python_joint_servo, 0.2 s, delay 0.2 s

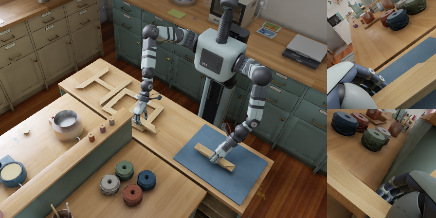R joints 120 21 31 95 13 12 -11, 614 -105 67, 7 32 -94, 100 0 8, 34, tips 13 16 104, 18 62 105, 3 62 105, -11 62 102. L joints 131 24 -21 104 -35 10 -20, 541 319 56, 10 -31 -95, -99 -3 -10, 35, tips 13 -13 105, 18 -60 105, 4 -61 105, -10 -60 102. Torso joints 733. Base. Camera 1405 581 1303, -56 -39 -73, -62 78 6
right.servo_j([2.086, 0.361, 0.545, 1.655, 0.219, 0.206, -0.190])
right.gripper.move(0.034)
right.move_thumb(0.013, 0.016, 0.104)
right.move_index(0.018, 0.062, 0.105)
right.move_middle(0.003, 0.062, 0.105)
right.move_ring(-0.011, 0.062, 0.102)
left.servo_j([2.289, 0.417, -0.368, 1.820, -0.612, 0.168, -0.345])
left.gripper.move(0.035)
left.move_thumb(0.013, -0.013, 0.105)
left.move_index(0.018, -0.060, 0.105)
left.move_middle(0.004, -0.061, 0.105)
left.move_ring(-0.010, -0.060, 0.102)
torso.move(0.733)
base.move(0.000, 0.000, 0.000)

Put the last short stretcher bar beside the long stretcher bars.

right.servo_j([2.085, 0.360, 0.545, 1.652, 0.217, 0.202, -0.193])
right.gripper.move(0.019)
right.move_thumb(0.012, 0.026, 0.102)
right.move_index(0.017, 0.057, 0.104)
right.move_middle(0.004, 0.059, 0.104)
right.move_ring(-0.010, 0.060, 0.101)
left.servo_j([2.392, 0.230, -0.240, 2.021, -0.480, 0.313, -0.188])
left.gripper.move(0.020)
left.move_thumb(0.014, -0.020, 0.104)
left.move_index(0.018, -0.057, 0.105)
left.move_middle(0.004, -0.059, 0.105)
left.move_ring(-0.010, -0.061, 0.102)
